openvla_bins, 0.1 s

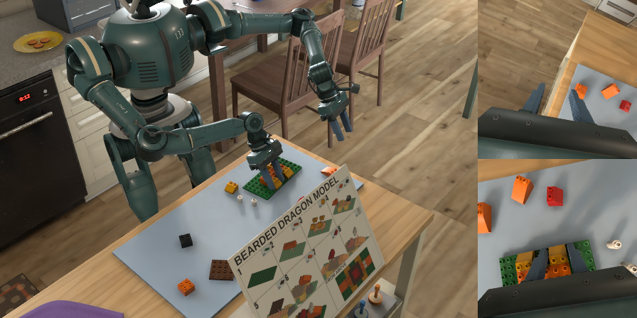R 115 70 1609, 38 86 33, -63 50 -60, 38. L 333 -83 1644, 41 85 33, -56 52 -64, 47. Base. Camera 1088, -4 -79 -62

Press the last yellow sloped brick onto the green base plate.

127 122 123 127 125 126 89 128 128 128 128 128 128 110 128 128 128
